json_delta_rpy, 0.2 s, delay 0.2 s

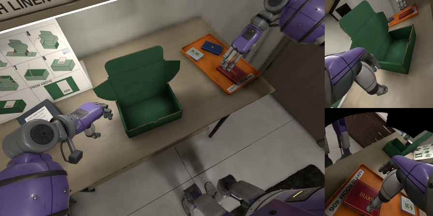R 469 -239 990, 0 0 -100, -21 98 0, 96, tips 15 -9 124, 21 101 126, 4 104 126, -12 103 122. L 440 339 1006, 6 -6 -100, -65 76 -9, 50, tips 15 -14 124, 21 -80 125, 4 -79 125, -12 -80 121. Base. Camera 169 249 1500, 43 -20 -88, -45 -89 -1

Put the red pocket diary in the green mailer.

{"right": {"grip": 0.99}, "left": {"grip": 0.53}, "base": {"forward": 2.0, "left": -6.2, "turn_left": 0.0}}
